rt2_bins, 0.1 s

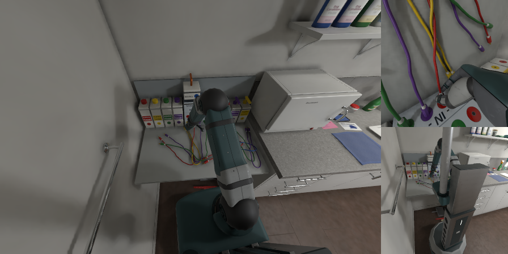R 676 21 899, 62 -52 -58, 6 78 -63, 3, tips 16 33 125, 16 60 125, 6 43 74. Base. Head -10 49. Camera 17 160 1661, 64 -11 -76, -17 -99 0

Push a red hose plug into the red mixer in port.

0 127 128 128 128 128 128 224 128 128 128 128 128 128 128 128 128 128 128 128 128 128
